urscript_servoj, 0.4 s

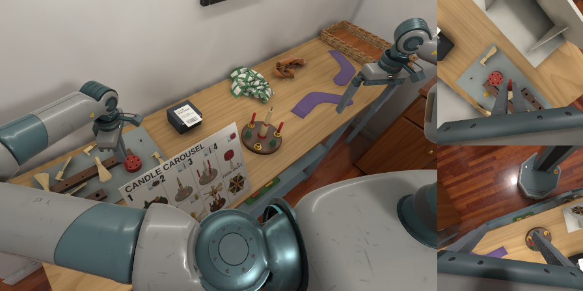R joints 94 61 -82 121 -83 99 -120, 501 -327 325, 0 0 -100, 0 100 0, 128. L joints 97 76 -109 113 -94 78 -59, 492 474 182, 0 1 -100, -99 12 0, 12. Torso joints 815. Base. Camera -1 299 885, 57 -17 -80, -18 -98 9
servoj([1.6384, 1.0681, -1.4344, 2.1058, -1.4433, 1.7229, -2.0918]) # right
rq_move(0) # right
servoj([1.6888, 1.3186, -1.9025, 1.9721, -1.6371, 1.3590, -1.0367]) # left
rq_move(232) # left
set_torso([0.815])
set_base([0.000, 0.000, 0.0000])

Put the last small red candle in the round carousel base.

servoj([1.6411, 1.0689, -1.4325, 2.1065, -1.4398, 1.7247, -2.0912]) # right
servoj([1.6757, 1.0096, -1.8929, 1.9365, -1.6091, 1.3278, -0.7707]) # left
rq_move(238) # left
set_torso([0.814])
set_base([0.000, 0.000, 0.0001])
